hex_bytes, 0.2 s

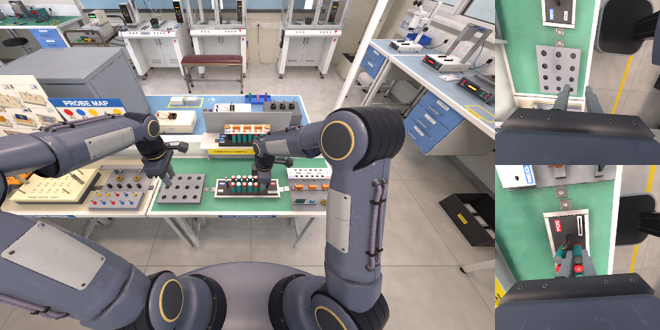R 61 622 418, 0 100 0, 0 0 -100, 17. L -272 510 367, 0 100 0, 0 0 -100, 30. Base. Head 0 50. Camera 696, 0 77 64, 100 0 0

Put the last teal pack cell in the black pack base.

7F77FF840800800800C18800800800800800800BA8800800800800800
